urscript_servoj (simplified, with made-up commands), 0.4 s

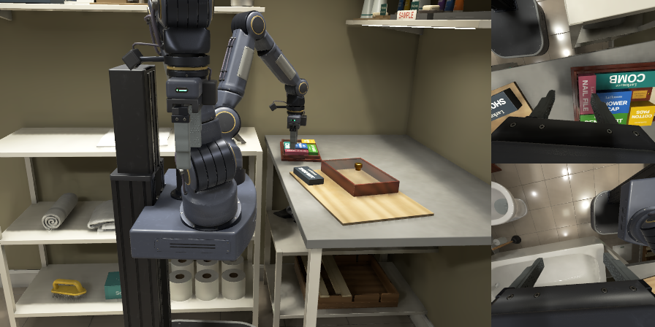R joints 60 -26 -13 94 -11 92 -75, 67 -483 329, 0 0 -100, 0 100 0, 110. L joints 12 14 -32 109 -10 46 -47, 319 467 75, 0 0 -100, 18 98 0, 65. Torso joints 499. Base. Camera 178 -1148 531, -3 95 -32, 100 3 1
right: servoj([1.0546, -0.4612, -0.2185, 1.6433, -0.2004, 1.6114, -1.3094])
right: rq_move(0)
left: servoj([0.2139, 0.2379, -0.5666, 1.8938, -0.1784, 0.8091, -0.8203])
left: rq_move(104)
set_torso([0.499])
set_base([0.000, 0.000, 0.0000])

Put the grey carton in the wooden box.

left: servoj([0.0966, 0.1853, -0.4898, 2.0041, -0.2943, 0.7989, -0.8697])
set_base([0.000, 0.000, -0.0001])
